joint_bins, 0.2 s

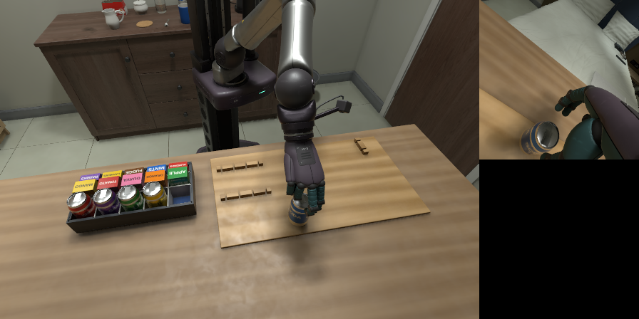R joints -22 45 -57 80 55 41 -27, 675 -134 125, 0 1 -100, 94 -33 0, 65, tips 15 7 124, 23 87 126, 7 87 125, -10 40 66, -21 39 60. Torso joints 560. Base. Camera 905 -419 623, -59 31 -74, 49 87 -3

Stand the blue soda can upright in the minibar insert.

128 131 132 134 131 119 125 150 128 132 128 128 126 128 128 124 128 128 128 128 128 128 128 128 128 128 128
